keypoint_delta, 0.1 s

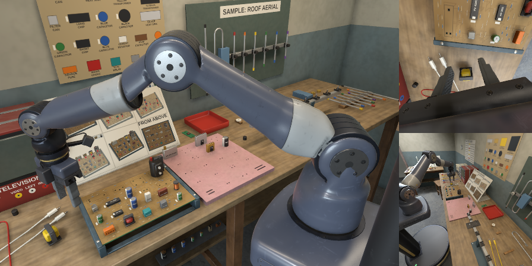R -358 472 556, 0 100 0, 85 0 -53, 50. Base. Camera 564, -2 47 88, 100 4 0

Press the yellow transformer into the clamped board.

R469508472507500507495500491 B500500500
